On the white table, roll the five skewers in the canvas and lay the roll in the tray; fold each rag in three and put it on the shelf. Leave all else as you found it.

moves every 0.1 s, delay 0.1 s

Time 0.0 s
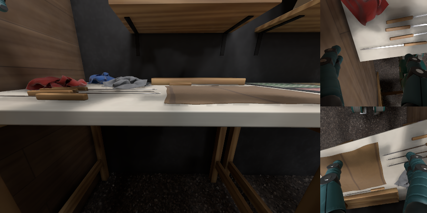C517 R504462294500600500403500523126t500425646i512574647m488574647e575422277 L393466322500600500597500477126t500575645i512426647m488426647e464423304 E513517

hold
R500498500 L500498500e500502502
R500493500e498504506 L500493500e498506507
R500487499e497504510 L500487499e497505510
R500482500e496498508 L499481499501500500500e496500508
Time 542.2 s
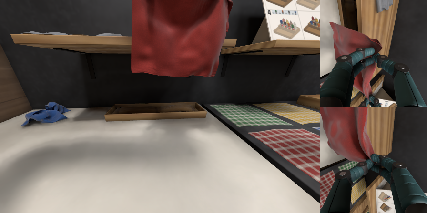C522 R534455327492559581494419558000t500491645i512502646m488500646e609444272 L494455324492559580495419559000t500504645i512494646m488494646e425433274 E495522

R500468502504500500500 L500468501504500500500
R499468503504500500500 L500468502504500500500
R499469504504500501500 L500468504504500500500
R499469507504500501500 L499470507504500500500
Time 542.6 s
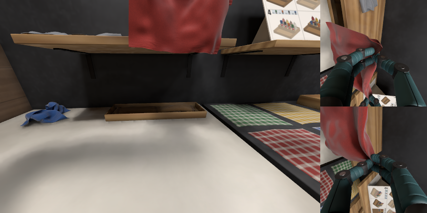C522 R534442328492555583495416554000t500491645i512501646m488500646e607440272 L494442325492555583495417555000t500504645i512494646m488494646e426427271 E495522

R499470510503500500500 L499471510503500501500
R499471513502500500500e490488501 L499471513502500501500
R499473515502500500500e490488501 L499473515502500500500
R499477518502500500500 L498477518502500500500
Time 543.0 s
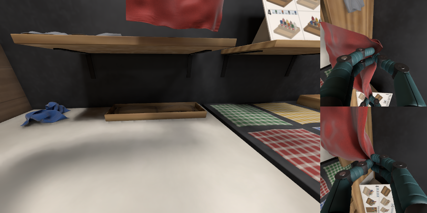C522 R534429333492552585495414551000t500491645i512501646m488500645e602435273 L494429330492552585496415552000t500504645i512494646m488494646e429423269 E495522

R498483522502500500500 L497483522502500500500
R497488526 L497488526
R497495529 L497495530
R498499531 L497499532
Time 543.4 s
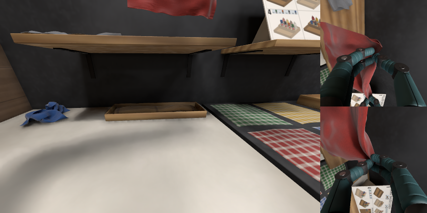C522 R532422345492550586495413550000t500491645i512501646m488500645e597434276 L493422342492551586495414551000t500504645i512494646m488494646e433423270 E495522

R498501532 L497500532
R497502532 L497502532
R497503532 L496503532
R497505532 L497505531
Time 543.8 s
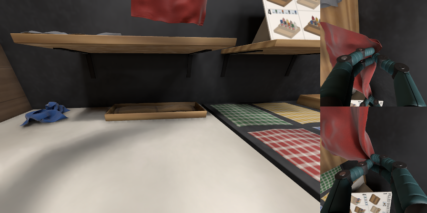C522 R531422358492550586495413550000t500491645i512501646m488500645e591435280 L491422355492551586495414551000t500504645i512494646m488494646e438426272 E495522

R497506532e486502507 L497507532
R497508532e485502507 L497508532
R497507529 L497508529
R498507523 L498507523
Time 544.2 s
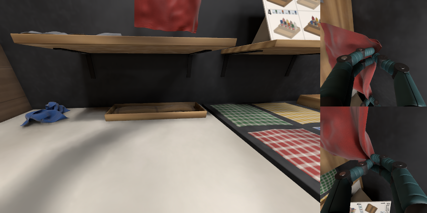C522 R530426372492550586495413550000t500491645i512501646m488500645e584437283 L490426369492551586495414551000t500504645i512494646m488494646e445429274 E495522

R499504515 L499504515
R499502507 L500501507
hold
hold
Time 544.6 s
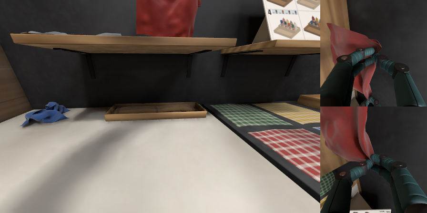C522 R529427378492550586495413550000t500491645i512501646m488500645e582438285 L490427374492550586495414550000t500504645i512494646m488494646e449430274 E495522

hold
hold
L499500500
hold
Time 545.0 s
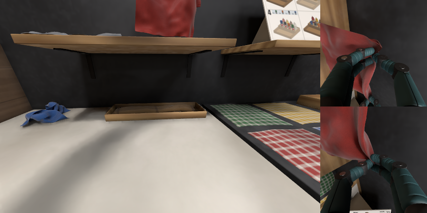C522 R529427378492550586495413549000t500491645i512501646m488500645e582438285 L490428374492550586495414550000t500504645i512494646m488494646e448431274 E495522

hold
hold
hold
hold
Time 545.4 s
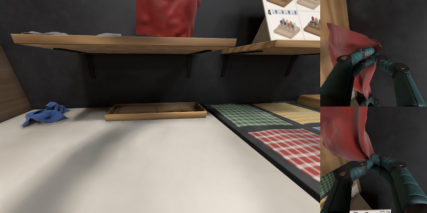C522 R529427378492550586495413549000t500491645i512501646m488500645e582438285 L490427374492550586495414550000t500504645i512494646m488494646e448431274 E495522

hold
hold
hold
hold
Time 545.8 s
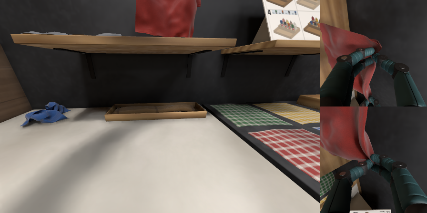C522 R529427378492550586495413549000t500491645i512501646m488500645e582438285 L490427374492550586495414550000t500504645i512494646m488494646e448431274 E495522

hold
hold
hold
hold
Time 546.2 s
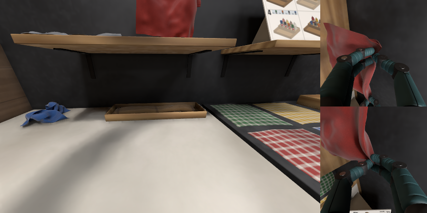C522 R529427378492550586495413549000t500491645i512501646m488500645e582438285 L489427374492550586495414550000t500504645i512494646m488494646e448431274 E495522

hold
hold
hold
hold
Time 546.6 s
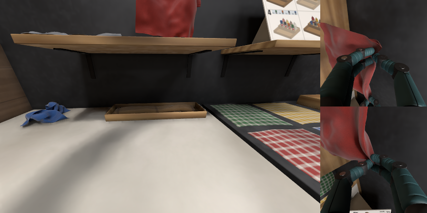C522 R529427378492550586495413549000t500491645i512501646m488500645e582438285 L490427374492550586495414550000t500504645i512494646m488494646e448431274 E495522

hold
hold
hold
hold
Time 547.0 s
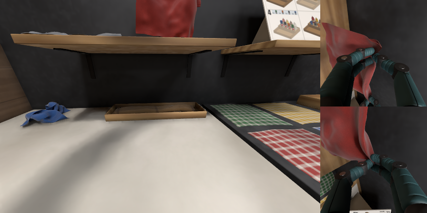C522 R529427378492550586495413549000t500491645i512501646m488500645e582438285 L490427374492550586495414550000t500504645i512494646m488494646e448431274 E495522

hold
hold
hold
hold
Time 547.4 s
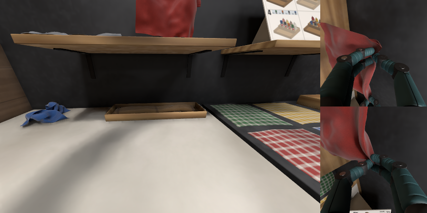C522 R529427378492550586495413549000t500491645i512501646m488500645e582438285 L490427374492550586495414550000t500504645i512494646m488494646e448431274 E495522

hold
hold
R501503501 L500502500
R501506502 L500506501
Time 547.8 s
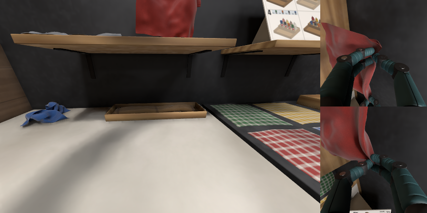C522 R529428378492550586495413549000t500491645i512501646m488500645e582438285 L490428374492550586495414550000t500504645i512494646m488494646e448431274 E495522

R501511504 L500511504
R500514505 L500514506
R500515507 L500516507501499500500
R500514508502500501500 L500515508502499501500
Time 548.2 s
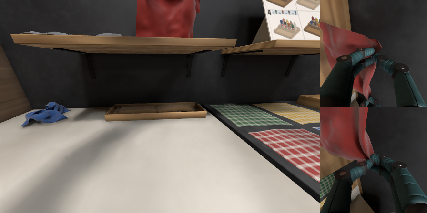C522 R529434381492549587495413549000t500491645i512501646m488500645e583441286 L489434377491550586495413549000t500504645i512494646m488494646e447434276 E495522

R499514509503500501500 L500514509503500501500
R500514511504500500500 L499514511504501500500
R499514512504500500500 L499514511504500500500
R499514512504500500500 L498514511504500500500
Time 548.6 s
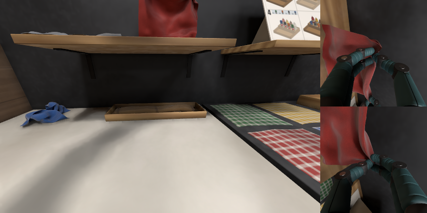C522 R529440385492545589496411545000t500491645i512501646m488500645e584446287 L489440381491545589496411545000t500504645i512494646m488494646e445438278 E495522

R499513511504500500500 L500513511504500500500
R499513511505500501500 L498513512505500501500
R498513511506500501500e502508502 L499513512505500501500
R498514512505500500500 L499513512505500500500
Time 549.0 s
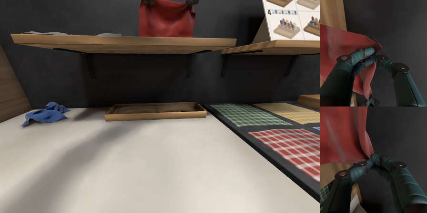C522 R529446390492537592496407537000t500491645i512501646m488500645e585451288 L489446387491538592496408538000t500504645i512494646m488494646e445443280 E495522

R499512511505500500500 L499513511505500500500t500477486
R499514511505500501500 L499514511505500501500
R499514511505500501500 L499514511505500501500
R500514511505500500500 L499514511505500500500
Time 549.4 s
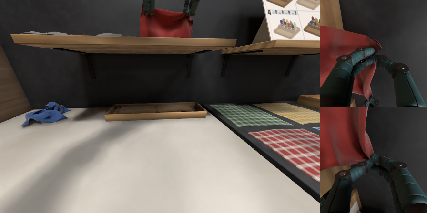C522 R528452395491531595497405530000t500491645i512501646m488500645e584455289 L488452392491531595497405531000t500504645i512493646m488493646e445448281 E495522

R500514511505500500500 L499514510505500500500
R499513510505500500500 L499513510505500501500
R499510508504500500500 L499510508
R500507505 L500507505502500500500
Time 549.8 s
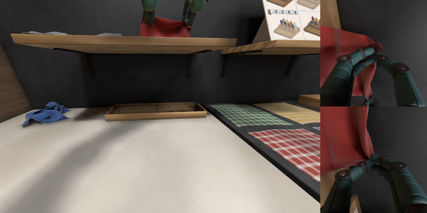C522 R528457399491525597497403525000t500491645i512501646m488500645e584460290 L488457396491525596498403525000t500504645i512493646m488493646e446452282 E495522

R500503502 L500503502
hold
hold
hold
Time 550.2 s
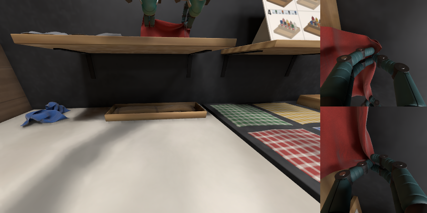C522 R528457400491525597497403524000t500491645i512501646m488500645e583461290 L488457396491524596498403524000t500504645i512493646m488493646e446453283 E495522

hold
hold
R500501499 L500502499499500500500
R500504498498500500500 L500504498498500500500
R501506496496500500500 L501506495496500500500
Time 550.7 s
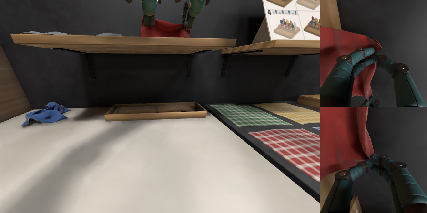C522 R528458399491526596497403526000t500491645i512501646m488500645e584461290 L488458396491526596498403526000t500504645i512493646m488493646e446453283 E495522

R501507493494500500500 L501507493494500499500
R501507491493500499500 L501507491493500499500
R500506490493500499500 L501507490493500499500
R501506489494500499500 L501506489494500499500
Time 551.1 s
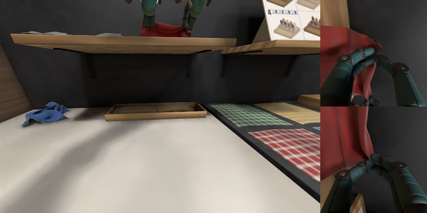C522 R528461396492534594497406534000t500491645i512501646m488500645e585460290 L488461393491534594497406534000t500504645i512493646m488493646e444452283 E495522

R501507489494500499500 L500506489494500500500
R501508490494500500500 L501507490494500500500
R501507490494500500500 L501507490495500499500
R501507490494500499500 L501508490495500499500
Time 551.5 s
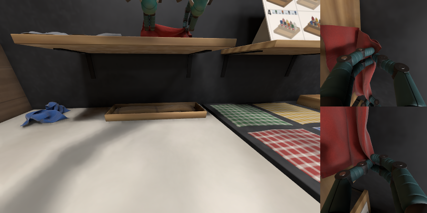C522 R529465391492543590496410543000t500491645i512501646m488500645e587459289 L489465387492543590496410543000t500504645i512493646m488493646e441452282 E495522

R500507490495500499500e504496498 L500508491494500500500
R501508491495500500500e504496498 L501508491494500500500
R502509492494500500500 L501508491495500499500
R501509492494500500500 L502509492495500499500
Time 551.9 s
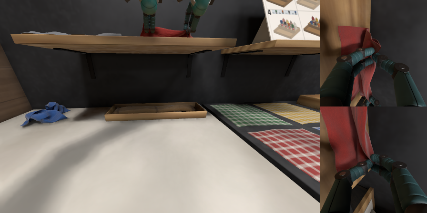C522 R529468387492549587495413549000t500491645i512501646m488500645e588458288 L489468384492549587496413549000t500504645i512494646m488494646e439452282 E495522

R500510492495500499500 L501510492494500500500
R500507494496500499500 L501507494495500500500
R500504496497500500500 L500504496
L500502498499500499500
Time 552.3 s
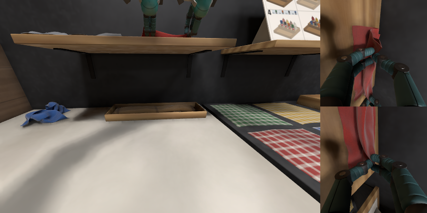C522 R529472384493556583495417555000t500491645i512501646m488500645e589458288 L489472380492556583495417555000t500504645i512494646m488494646e439452282 E495522

hold
R500500500
hold
hold
R500501499499500500500 L500501499499500500500
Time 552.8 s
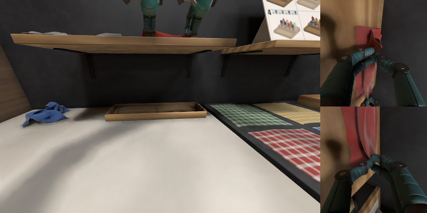C522 R529472384493556583495417556000t500491645i512501646m488500645e589458288 L489472380493556582495417556000t500504645i512494646m488494646e439452282 E495522

R500502498498500500500 L500502498498500500500
R500503496496500500500 L501503497496500500500
R500505495495500499500 L501504495494500500500
R501505495494500499500 L501505494494500499500
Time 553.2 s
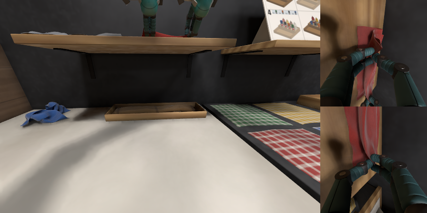C522 R529473382493559580495420559000t500491645i512501646m488500646e589458288 L489473379493560580495420560000t500504645i512494646m488494646e440452282 E495522

R501506494494500500500 L501506494495500499500
R500505494495500500500 L500506495495499500500
R501505495495500499500 L501505495495500500500
R501504496496500499500 L501503496496500500500
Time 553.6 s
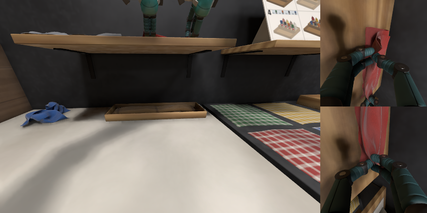C522 R530476379493567574494425566000t500491645i512502646m488500646e588458288 L490476376493567574494425566000t500504645i512494646m488494646e440452282 E495522

R500503497498500500500 L499503497
L500501498499500499500
hold
L500500500500500500500
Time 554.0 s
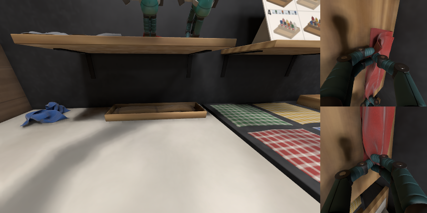C522 R530477379493568573494427568000t500491645i512502646m488500646e588458288 L490477375493568573493427568000t500504645i512494646m488494646e440452282 E495522

hold
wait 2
R501499500t500522487i500483490m500485491 L500499500t500478486i500517491m500517491
R501499500499500500500t500512493i500494495m500495496 Lt500489492i500508495m500508495
Rt500496499i500510499m500511500 L500499500499500500500t500507499i500494500m500493500
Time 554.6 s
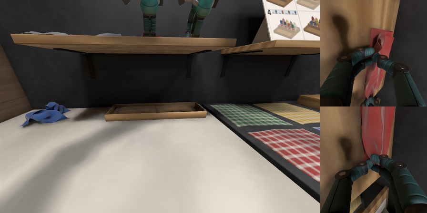C522 R530476379493568573494427568000t500491644i512502646m488501645e588457288 L490476375493568573494427568000t500505645i512493646m488494646e440452282 E495522

R500499499t500487501i500519501m500519501 L500499500t500517501i500486501m500486501
Rt500485502i500519501m500520501 L500499499t500519501i500485501m500484501
Rm500514501 L499499499t500514502m500489501
R500499500499500500500t500496500i500505500m500506500 Lt500505500i500495500m500495500
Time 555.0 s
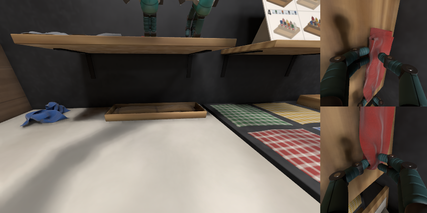C522 R530476378493569573494427568025t500478645i512520646m488520646e588457288 L490476375493569572494428569026t500522645i512480646m488479647e440452282 E495522

Rt500499500m500501500 L499499500499500500500m500499500
R500499500 Lt500499500
R501499499
hold
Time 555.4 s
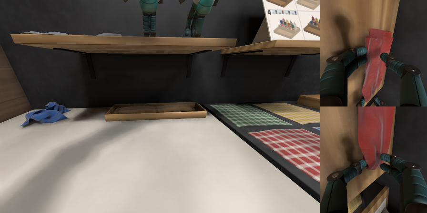C522 R530476378493569572494428569027t500477645i512522646m488521646e588457288 L489476375493570571494428569027t500522645i512478646m488478647e441452282 E495522

hold
hold
R500500498 L500500497
R500499495499500500500 L500499494
R501499491 L500499491499500500500
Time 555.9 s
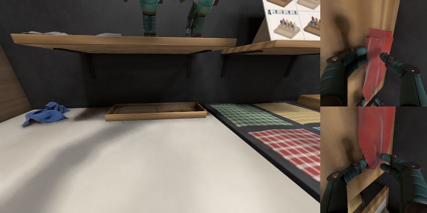C522 R530476378493569572494428569027t500477645i512522646m488521646e588457288 L489476374493570572494428569027t500522645i512478646m488478647e439451282 E495522

R502498488499500499500 L501499488e492494498
R503498487498500499500 L500497487498500500500e492493498
R502495488498500500500 L500494488498500500500
R502494489498500500500 L501494489498500499500
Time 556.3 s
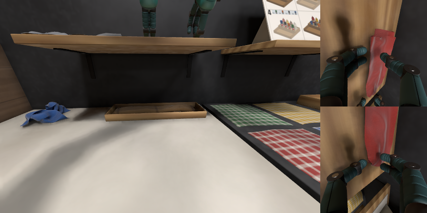C522 R531475372494571570493430571027t500477645i512522646m488521646e591456287 L489475369493571570494430571027t500522645i512478646m488478647e436449282 E495522

R502491490498500500500 L500491490497500499500
R502490491497500500500 L500490490497500500500
R501490491497500500500 L500489491497500500500
R501489494496500500500 L500489494496500500500
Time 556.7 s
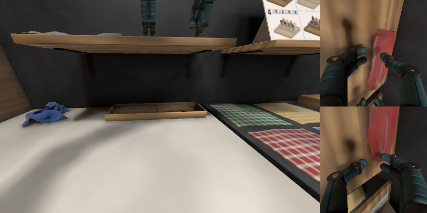C522 R532470367494574567493432573027t500477645i512522646m488521646e592453286 L490470364494574567493433574027t500522645i512478646m488478647e436446281 E495522

R501487496495500499500 L500488497495500500500
R500486498494500499500e491486500 L501486498495500499500
R500486499494500500500 L500486498494500499500
R500486499495500500500 L499486499494500500500
